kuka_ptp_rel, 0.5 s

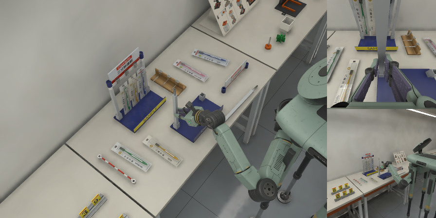R joints -118 85 62 126 95 64 -20, 603 353 156, 80 16 -57, 19 -98 0, 15. Torso joints 579. Base. Camera -145 944 1611, 47 -31 -83, -63 -77 -6

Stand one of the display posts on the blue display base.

PTP_REL {A1 -0.41, A2 -1.21, A3 1.35, A4 0.68, A5 1.18, A6 -0.66, A7 -0.03}
GRIP(0.0)
